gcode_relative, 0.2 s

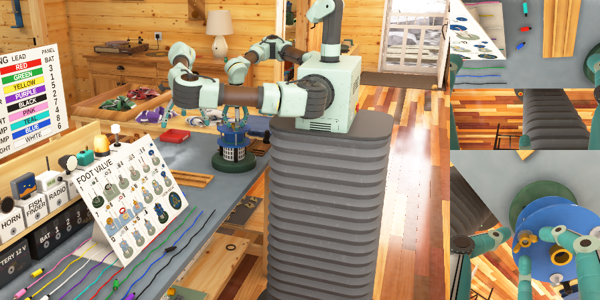R 422 -155 982, 0 0 -100, 45 -89 0, 42, tips 0 -29 147, 25 14 146, -25 14 147. L 512 136 1083, 0 0 -100, 48 -88 0, 142, tips 0 88 144, 76 -44 143, -76 -44 143. Base. Camera -229 1597 1601, 35 -86 -36, -93 -37 -1

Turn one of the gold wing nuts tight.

T1 G91 G1 X-0.6 Y-0.7 Z0.9 A-0.2 B0.4 C24.6 S42.1
